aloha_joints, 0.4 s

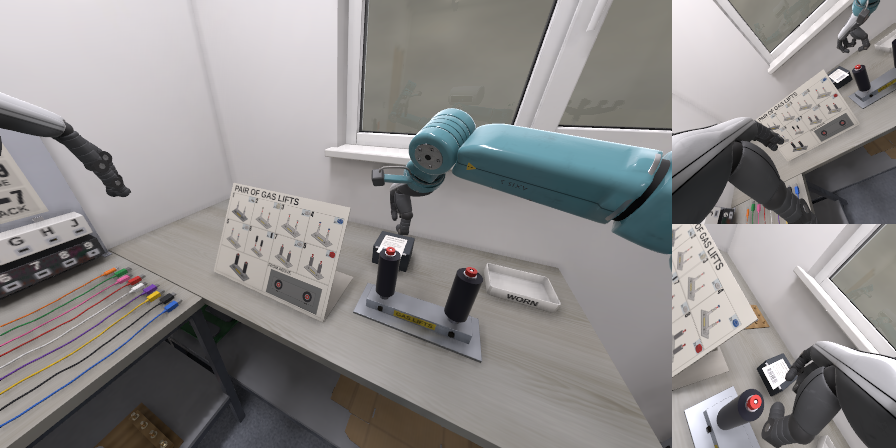R joints 123 12 -93 69 -102 72 -130, 672 -25 254, 0 0 -100, 99 17 0, 22, tips 17 21 106, 17 72 108, 6 44 74. L joints 156 79 -81 118 104 -109 41, 380 364 398, 0 0 -100, -100 0 0, 96, tips 15 12 123, 21 -106 124, 4 -106 125. Torso joints 172. Base. Head 12 29. Camera 218 19 500, 86 18 -48, 21 -98 0
[2.730, 1.381, -1.419, 2.060, 1.811, -1.898, 0.722, 1.00, 0.015, 0.012, 0.123, 0.021, -0.106, 0.124, 0.004, -0.106, 0.125, 2.139, 0.206, -1.623, 1.197, -1.777, 1.258, -2.268, 0.23, 0.017, 0.021, 0.106, 0.017, 0.072, 0.108, 0.006, 0.044, 0.074, 0.172, 0.000, 0.000, 0.000, 0.207, 0.504]

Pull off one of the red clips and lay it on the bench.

[2.731, 1.381, -1.419, 2.060, 1.811, -1.898, 0.722, 1.00, 0.015, 0.012, 0.123, 0.021, -0.106, 0.124, 0.004, -0.106, 0.125, 2.072, 0.205, -1.680, 1.249, -1.864, 1.217, -2.128, 0.23, 0.016, 0.021, 0.107, 0.016, 0.073, 0.108, 0.006, 0.044, 0.075, 0.172, 0.000, 0.000, 0.000, 0.207, 0.504]
